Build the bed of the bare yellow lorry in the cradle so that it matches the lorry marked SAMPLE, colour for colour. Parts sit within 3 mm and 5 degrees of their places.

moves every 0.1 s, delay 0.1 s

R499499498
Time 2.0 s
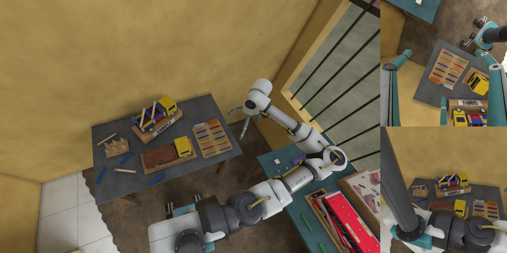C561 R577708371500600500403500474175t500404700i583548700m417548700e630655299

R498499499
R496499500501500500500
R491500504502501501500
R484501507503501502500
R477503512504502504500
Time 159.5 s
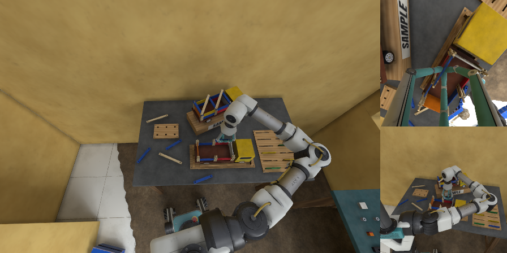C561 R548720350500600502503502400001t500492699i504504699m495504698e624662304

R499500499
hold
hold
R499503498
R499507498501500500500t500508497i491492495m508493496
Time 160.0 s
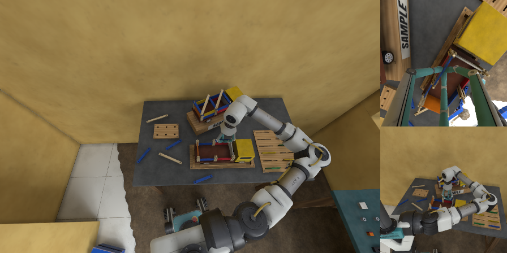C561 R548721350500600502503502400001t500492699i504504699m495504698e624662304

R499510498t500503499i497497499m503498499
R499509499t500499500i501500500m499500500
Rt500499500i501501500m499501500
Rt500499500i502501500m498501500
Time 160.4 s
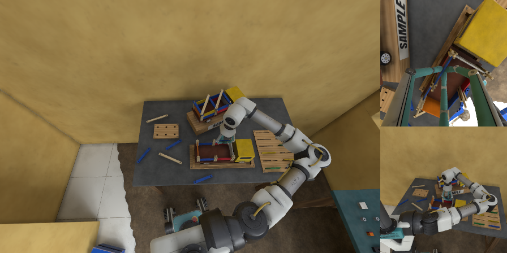C561 R548724350500600503503503400004t500490699i505505699m494505699e624663303

Rt500498500i502501500m498501500
Rt500495500i507503500m495502500
Rm495502500
hold
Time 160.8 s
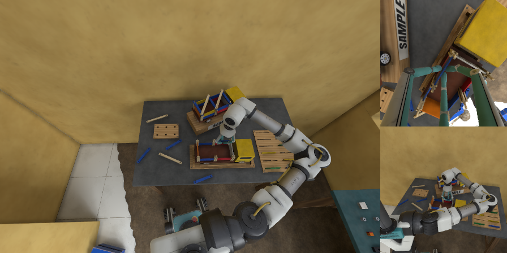C561 R548724350500600503503503400013t500486699i510507699m490507699e624663303

Ri502500500m498501500
Rm499500501
R499495498m499500501
R499489499
R502477499
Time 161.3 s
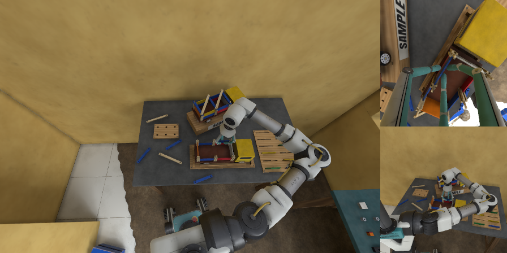C561 R548724350500600503503503400018t500485699i513508699m487508700e624663303

R507464498
R520459496t500498500i502501500m498501500
R537462494
R553473492499500500500t500498500
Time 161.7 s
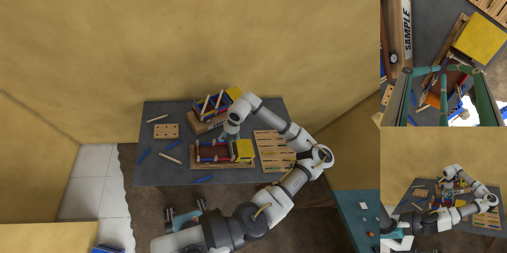C561 R552713349500600503503503400020t500483699i514508699m486508700e625661302

R563484491
R567495491
R568502491499500499500
R568507491
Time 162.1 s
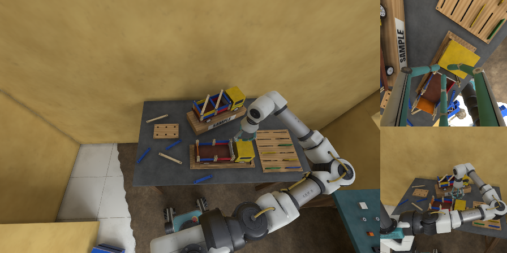C561 R573708347499600503503503400022t500482699i515509699m485509700e634657287

R568511491e518493448
R567515491e514495450
R566519490499500500500
R563524491
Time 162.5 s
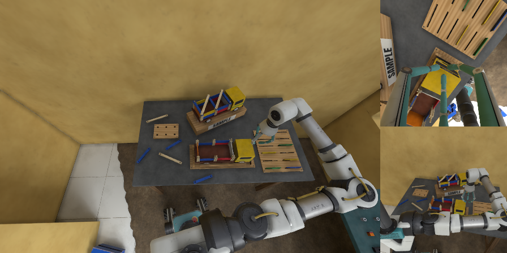C561 R597712344500600502503502400022t500482699i515509699m485509700e640654269

R561530491
R555538492
R548545493500500499500
R536548495
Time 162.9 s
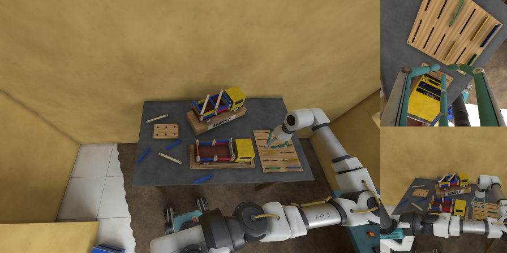C561 R617724342499600500503500400022t500482699i515509699m485509700e642652257

R523546496e500502498
R512538497e500504501
R505527498
R501515499
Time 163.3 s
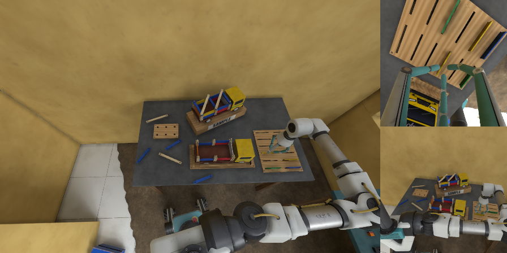C561 R625739341499600500503500400022t500482699i515509699m485509700e642652254

R500507498
hold
hold
R499498499
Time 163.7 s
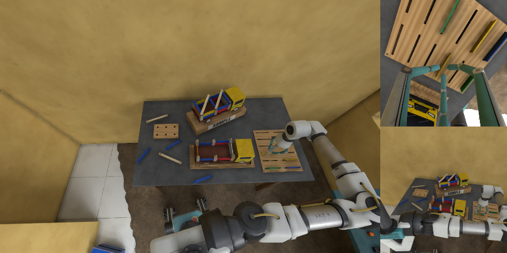C561 R626742341500600500503500400022t500482699i515509699m485509700e642652254

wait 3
R499502499
R499506499
R498512499
R498515499t500503500i498499500m503498500
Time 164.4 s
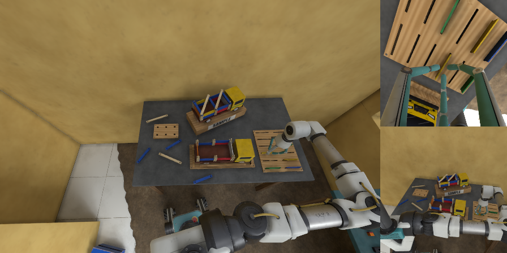C561 R626744341500600500503500400022t500482699i515509699m485509700e642652254

R498514499t500505500i496498500m505497500
R499510498t500505500m505497500
R499505499t500505500i496498500m505497500
Rt500505500i496498500m505497500
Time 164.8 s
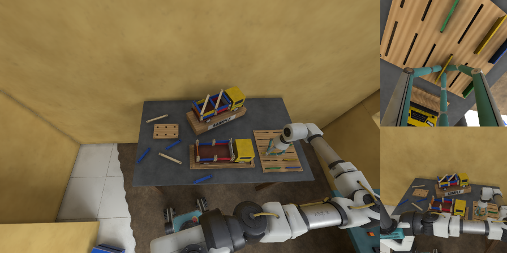C561 R625748341500600500503500400012t500487699i511507699m490506700e642652255

Rt500505500i496498500m505497500
Rt500501500i496498500m501499499
Rt500499500i496497500m500499499
Ri496497500
